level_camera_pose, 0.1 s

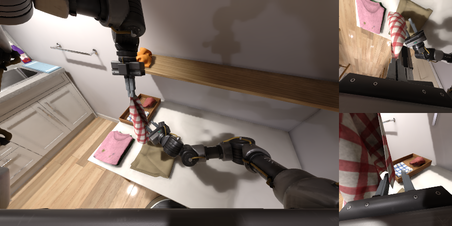R -112 533 385, -62 25 74, 74 -11 66, 32. L -155 291 368, -3 91 -41, 99 -4 -15, 2. Base. Head 0 48. Camera 1525, 0 74 67, 100 0 0
R472633346438525574574489566032 L461573342497591459599496485002 B500500500 E500500

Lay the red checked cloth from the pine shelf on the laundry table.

R473634345437525574574489566026 L461573342497591459599496485003 E499500
